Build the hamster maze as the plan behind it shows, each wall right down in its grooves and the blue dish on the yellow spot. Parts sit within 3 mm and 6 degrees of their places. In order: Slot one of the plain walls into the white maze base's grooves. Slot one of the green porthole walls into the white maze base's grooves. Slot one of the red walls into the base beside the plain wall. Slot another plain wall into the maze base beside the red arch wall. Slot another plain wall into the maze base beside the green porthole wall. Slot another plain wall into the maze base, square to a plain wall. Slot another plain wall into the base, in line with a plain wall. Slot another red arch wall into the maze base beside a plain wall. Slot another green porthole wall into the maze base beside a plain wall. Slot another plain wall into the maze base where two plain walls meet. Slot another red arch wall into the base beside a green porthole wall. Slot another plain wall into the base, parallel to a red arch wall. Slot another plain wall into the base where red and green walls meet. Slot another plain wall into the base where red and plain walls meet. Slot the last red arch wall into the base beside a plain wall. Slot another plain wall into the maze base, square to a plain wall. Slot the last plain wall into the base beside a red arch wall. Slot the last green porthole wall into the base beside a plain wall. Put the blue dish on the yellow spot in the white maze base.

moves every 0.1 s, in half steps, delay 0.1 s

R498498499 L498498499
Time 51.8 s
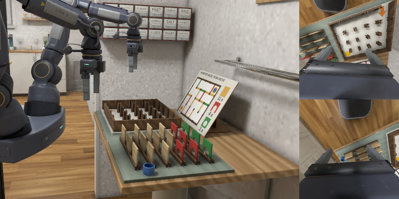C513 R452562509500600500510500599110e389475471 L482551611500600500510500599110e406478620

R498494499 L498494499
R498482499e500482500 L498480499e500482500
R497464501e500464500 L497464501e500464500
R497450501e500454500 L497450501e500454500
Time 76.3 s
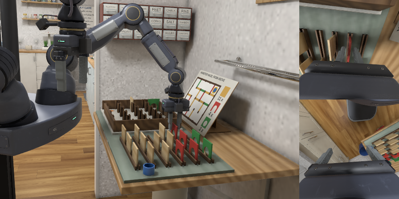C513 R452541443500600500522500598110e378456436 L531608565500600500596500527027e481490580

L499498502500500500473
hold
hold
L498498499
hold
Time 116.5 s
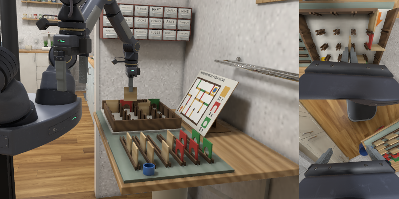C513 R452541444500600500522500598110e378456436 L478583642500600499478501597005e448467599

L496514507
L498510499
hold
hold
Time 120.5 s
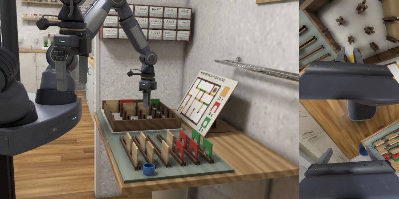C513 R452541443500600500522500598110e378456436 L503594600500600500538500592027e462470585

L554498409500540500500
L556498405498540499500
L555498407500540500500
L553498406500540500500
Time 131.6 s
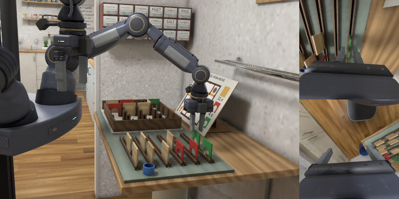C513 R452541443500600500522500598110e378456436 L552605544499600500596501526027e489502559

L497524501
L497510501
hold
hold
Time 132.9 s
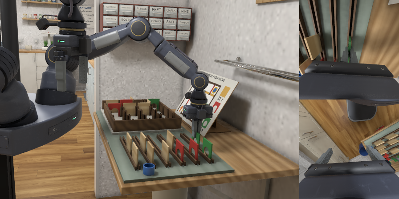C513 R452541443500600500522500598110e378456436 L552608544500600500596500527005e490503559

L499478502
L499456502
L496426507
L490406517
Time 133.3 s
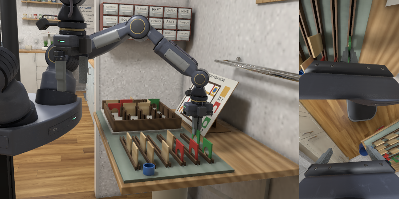C513 R452541443500600500522500598110e378456436 L552602544500600500596500527005e488498560

L479406539
L471422562
L463448583
L457472593
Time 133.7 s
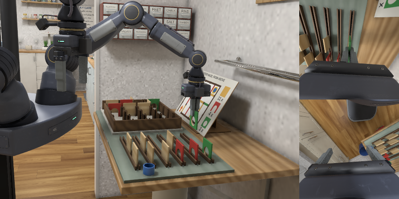C513 R452541443500600500522500598110e378456436 L547584554500600500596500527005e480485568

L454490598
L452496602
L452498602
L453498603
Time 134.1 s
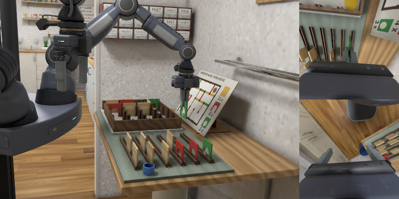C513 R452541443500600500522500598110e378456436 L538582574500600500596500527005e473479580

L453498603
L452500602
L454498598
L453498600
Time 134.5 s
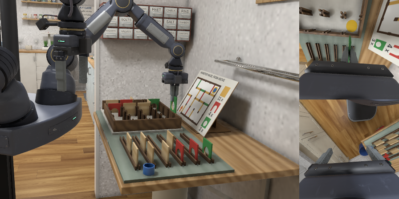C513 R452541443500600500522500598110e378456436 L528583599500600500596500527005e466476590

L453498600
L453500600
L453498600
L453498600
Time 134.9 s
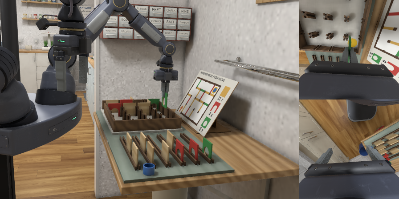C513 R452541444500600500522500598110e378456436 L518583620500600499596500527005e460476599

L454500598
L458502591
L466506570
L475510546
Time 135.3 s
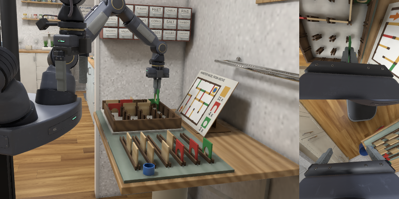C513 R452541444500600500522500598110e378456436 L511583638500600499596500527005e457478606

L488512521
L497512505
L498508499
hold
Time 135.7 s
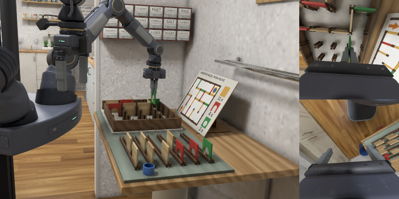C513 R452541444500600500522500598110e378456436 L509586642500600500596500526005e457479608

hold
L498498499
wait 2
L498500499
L496506500
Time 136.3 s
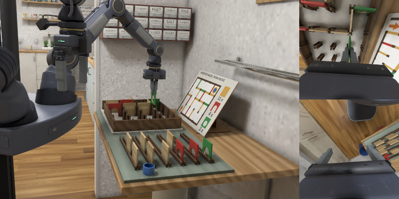C513 R452541444500600500522500598110e378456436 L509586642500600500596500527005e457480608

L496514500
L498522499
L498528499
L498534499
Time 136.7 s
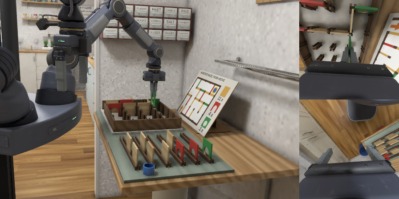C513 R452541444500600500522500598110e378456436 L509590642500600500596500527005e459482609

L497540498
L497546498
L498548499
L498544499
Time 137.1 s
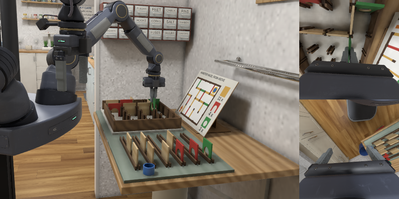C513 R452541444500600500522500598110e378456436 L509601642500600500596500527005e462487611

L498532499
L498518499
L498506499500500500514
hold
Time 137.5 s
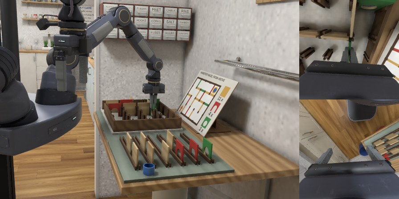C513 R452541444500600500522500598110e378456436 L509606642500600500596500527005e464490612

hold
hold
hold
hold
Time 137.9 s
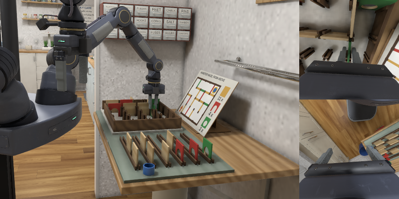C513 R452541444500600500522500598110e378456436 L509606642500600500596500527019e464490612

hold
hold
L498496499500500500508
L498484499
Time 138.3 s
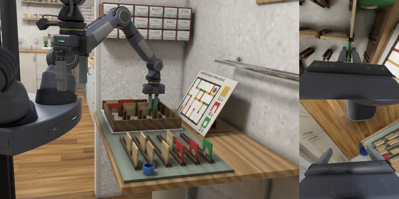C513 R452541444500600500522500598110e378456436 L509606642500600500596501527019e464490612

L498470499
L497456494
L500446484
L505456456
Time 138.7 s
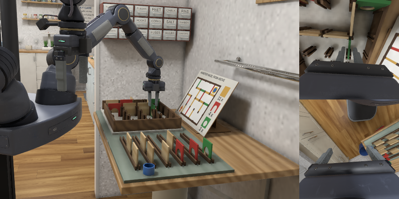C513 R452541444500600500522500598110e378456436 L509599641500600500596500527027e461485610

L510472427
L514486406
L513494399
L514498394
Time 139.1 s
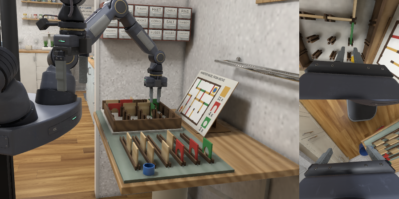C513 R452541444500600500522500598110e378456436 L511594626500600500596500527027e461479602

L514498394
L515498393
L516498394
L516498391
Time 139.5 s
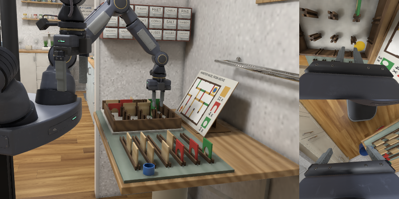C513 R452541443500600500522500598110e378456436 L515594603500600500596500527027e464476593

L515498395
L515498395
L515498395
L515498393
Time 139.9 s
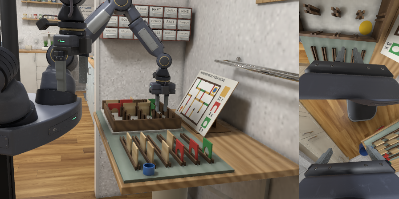C513 R452541443500600500522500598110e378456436 L518594578500600500596500527027e468475582

L516498391
L516498394
L515500395
L514504397
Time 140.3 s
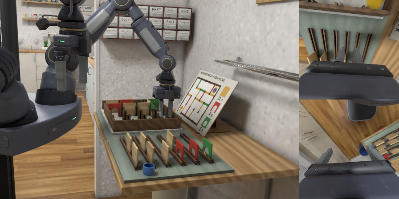C513 R452541443500600500522500598110e378456436 L521594558500600500596500527027e472476570

L515512400
L511526418
L508540440
L503550472
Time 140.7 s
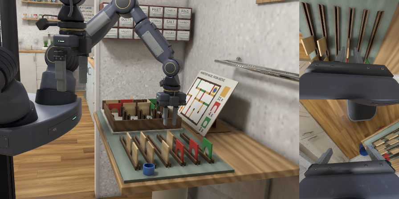C513 R452541443500600500522500598110e378456436 L524598539499600500596501527027e477482559

L501554491
L499540502
L499522502
hold
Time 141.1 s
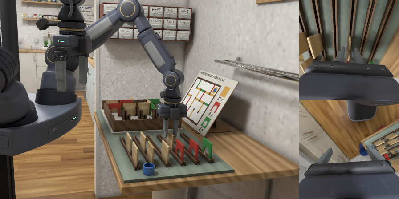C513 R452541443500600500522500598110e378456436 L525608536499600500596501527027e481487557

L499500502
hold
hold
L497498501500500500473
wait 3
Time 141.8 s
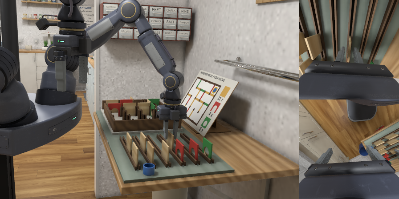C513 R452541443500600500522500598110e378456436 L525608536500600500596501527027e481487557

hold
hold
hold
hold
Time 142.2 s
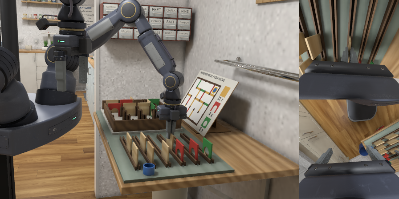C513 R452541443500600500522500598110e378456436 L525608536500600500596501527005e481487557

L499492502
L499478502
L498454503
L494424506
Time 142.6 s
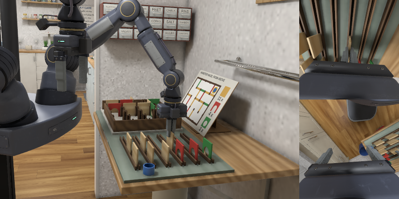C513 R452541443500600500522500598110e378456436 L525604537500600500596500527005e479484558

L491408520
L483406541
L475424566
L468450586
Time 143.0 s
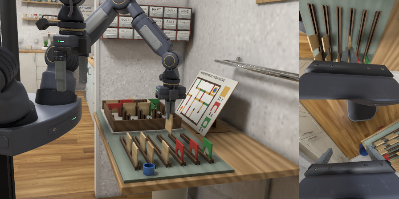C513 R452541443500600500522500598110e378456436 L521584547500600500596500527005e469473566

L464472597
L462490600
L462496603
L462500603
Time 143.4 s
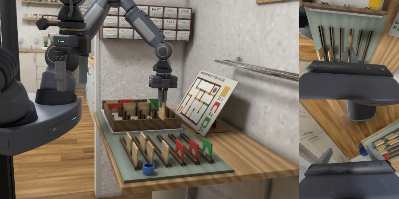C513 R452541443500600500522500598110e378456436 L514582566500600499596500527005e461468578

L462500603
L461498602
L460498604
L460498604
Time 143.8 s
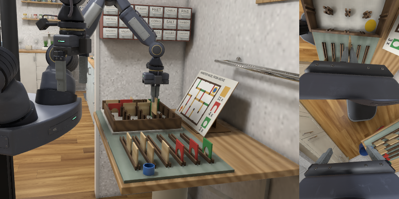C513 R452541443500600500522500598110e378456436 L507582587500600499596500527005e454466588

L460500604
L461498605
L461498605
L461498602
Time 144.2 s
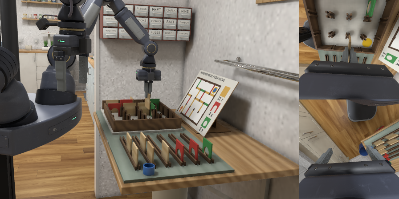C513 R452541443500600500522500598110e378456436 L498582612499600499596501527005e448466595

L461500602
L462500600
L464502593
L471506573
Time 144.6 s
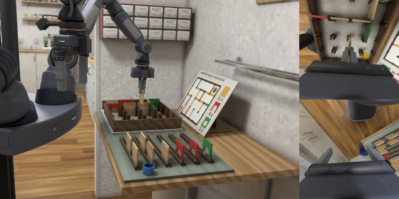C513 R452541444500600500522500598110e378456436 L491583632500600499596501527005e445468602

L480510546
L491514520
L498512503
L498508499
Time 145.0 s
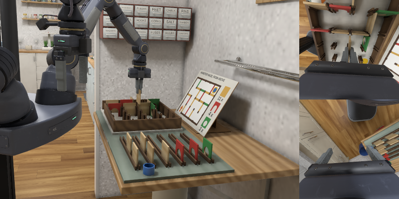C513 R452541444500600500522500598110e378456436 L489585637499600499596501527005e446470605

L498502499501500498500
hold
hold
L498500499
L498504499
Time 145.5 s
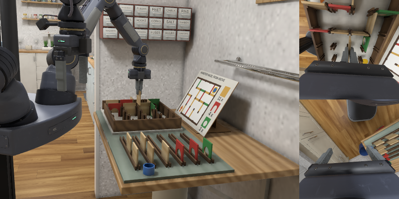C513 R452541444500600500522500598110e378456436 L490586637500600500596500527005e447470605

L498512499
L498520499
L498526499
L498532499
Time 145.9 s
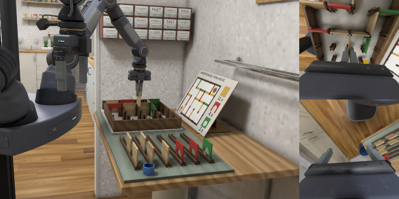C513 R452541444500600500522500598110e378456436 L490589637500600500596500527005e449472606

L497536498
L496542500
L498548499
L498546499
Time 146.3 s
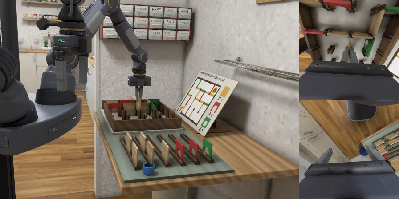C513 R452541444500600500522500598110e378456436 L489598637500600500596500527005e453477609

L498536499
L498524499
L498510499500500500514
L498502499
